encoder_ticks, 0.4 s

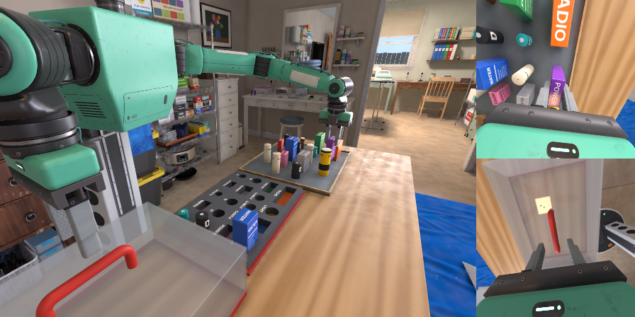R joints 86 97 -88 131 -90 88 -42, 365 -460 409, 0 1 -100, -97 25 0, 46. L joints 84 41 -97 71 88 -79 -78, 712 325 310, 1 1 -100, 94 -33 1, 24. Torso joints 664. Camera 627 -613 608, -29 88 -39, 95 31 -1
3030,3152,1051,3535,1019,3053,1570,46,3009,2510,949,2861,3055,1153,1162,24,664

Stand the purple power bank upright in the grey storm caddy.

3027,3152,1047,3535,1014,3046,1570,46,3085,2519,973,2926,3083,1066,1214,19,668
